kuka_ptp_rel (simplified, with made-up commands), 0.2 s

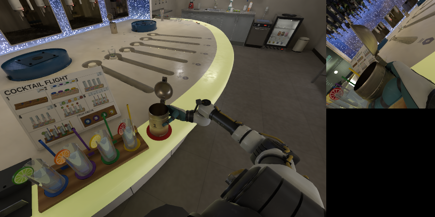R joints 0 56 88 142 -47 -2, 471 -322 100, 14 99 -9, 99 -14 1, 94, tips 15 -9 123, 21 100 125, 4 100 125, -12 99 121, -28 96 107. Torso joints 405. Base. Head -35 41. Camera 64 -54 595, 60 -43 -67, -58 -81 0

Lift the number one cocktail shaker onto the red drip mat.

PTP_REL {A1 0.28, A2 -0.32, A3 -0.38, A4 -0.35, A5 -0.31, A6 0.05}
GRIP(80.0)
SET_thumb({thumb_x 0.7, thumb_y -20.9, thumb_z 3.0})
SET_index({index_x -0.3, index_y 12.0, index_z -0.1})
SET_middle({middle_x -0.5, middle_y 7.1, middle_z 1.0})
SET_ring({ring_x -0.5, ring_y 4.0, ring_z 0.0})
SET_little({little_x 0.0, little_y 2.6, little_z -0.8})
